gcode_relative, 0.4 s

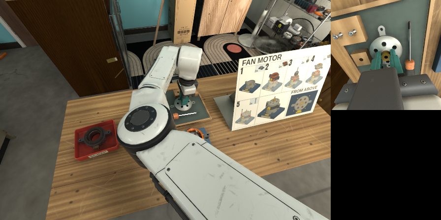R 901 14 47, 0 0 -100, -100 -3 0, 22. Base. Head -12 56. Camera 512 181 575, 55 -11 -83, -20 -98 0

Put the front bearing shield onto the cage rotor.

G91 G1 X-0.3 Y-0.3 Z22.4 A0.0 B0.0 C0.0 S0.5
